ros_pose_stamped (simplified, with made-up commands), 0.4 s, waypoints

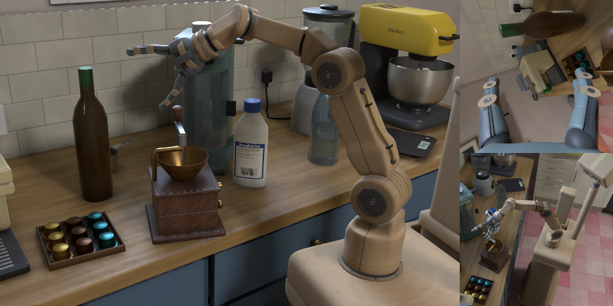R 380 -370 329, 71 -45 -54, -43 34 -84, 106, tips 0 -64 122, 10 63 123, -10 63 123. Camera 621 619 611, -36 -84 -41, -92 39 2
pose: {position: {x: 0.3800, y: -0.3705, z: 0.3295}, orientation: {x: -0.402, y: 0.780, z: -0.413, w: 0.245}}
gripper: {position: 0.1059}
thumb: {thumb_x: 0.0000, thumb_y: -0.0640, thumb_z: 0.1221}
index: {index_x: 0.0097, index_y: 0.0626, index_z: 0.1231}
middle: {middle_x: -0.0097, middle_y: 0.0627, middle_z: 0.1230}

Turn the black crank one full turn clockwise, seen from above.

pose: {position: {x: 0.4048, y: -0.3834, z: 0.3259}, orientation: {x: -0.373, y: 0.798, z: -0.414, w: 0.231}}
thumb: {thumb_x: 0.0000, thumb_y: -0.0641, thumb_z: 0.1218}
index: {index_x: 0.0097, index_y: 0.0623, index_z: 0.1230}
middle: {middle_x: -0.0097, middle_y: 0.0631, middle_z: 0.1228}
